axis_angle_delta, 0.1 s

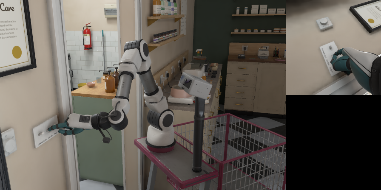R 825 56 1127, 47 -64 -61, 80 1 60, 0, tips 33 78 94, 28 112 121, 6 40 64, -10 38 59. Camera 992 1131 1596, -43 -86 -28, -89 45 -1

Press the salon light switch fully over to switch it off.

position: -0.7 0.6 0.1; rotation: -0.11 0.99 0.00 1.0; thumb: 0.0 0.0 0.0; index: 0.2 -0.4 0.1; middle: 0.0 0.0 0.0; ring: 0.0 0.0 0.0
